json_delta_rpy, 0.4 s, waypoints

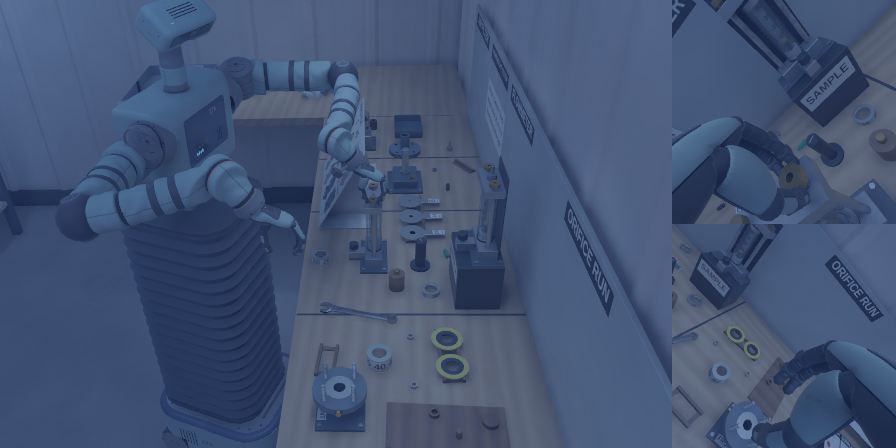R 470 -350 382, 0 0 -100, 94 34 0, 40, tips 12 13 104, 20 65 105, 5 66 105. L 496 115 229, 0 0 -100, -91 -41 0, 18, tips 13 -23 104, 21 -54 106, 5 -54 105. Base. Camera 1005 -1256 1148, -34 75 -56, 92 39 -4

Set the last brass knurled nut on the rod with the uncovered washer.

{"right": {"position": {"x": -0.3, "y": 1.3, "z": 0.5}, "rotation": {"roll": -0.1, "pitch": 0.0, "yaw": 0.0}, "thumb": {"thumb_x": -0.4, "thumb_y": -1.6, "thumb_z": 0.0}, "index": {"index_x": 0.8, "index_y": 0.3, "index_z": -0.1}, "middle": {"middle_x": 0.0, "middle_y": -0.1, "middle_z": 0.0}}, "left": {"position": {"x": -0.1, "y": 0.7, "z": -1.1}, "rotation": {"roll": -0.1, "pitch": -0.2, "yaw": -47.0}, "grip": 0.04, "thumb": {"thumb_x": 0.0, "thumb_y": -14.0, "thumb_z": -4.0}, "index": {"index_x": -1.4, "index_y": 7.6, "index_z": -3.0}, "middle": {"middle_x": -0.1, "middle_y": 5.6, "middle_z": -1.8}}, "base": {"forward": -0.1, "left": 0.0, "turn_left": 0.0}}
